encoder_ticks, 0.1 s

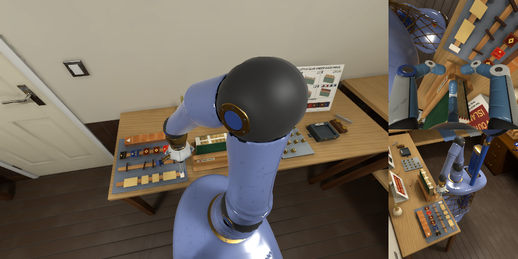R joints -29 8 2 140 -1 33 32, 302 144 965, -1 -1 -100, 100 0 -1, 32, tips 0 -24 132, 21 11 133, -20 12 133. Torso joints 581. Base. Head -10 54. Camera 12 138 1596, 58 -10 -81, -18 -98 0
1719,2135,2073,3641,2037,2424,2409,32,0,-24,132,21,11,133,-20,12,133,581,0,0,2048,1933,2661

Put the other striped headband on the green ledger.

1705,2241,2075,3666,2030,2290,2430,32,0,-24,132,21,12,133,-21,12,133,581,0,0,2048,1934,2661
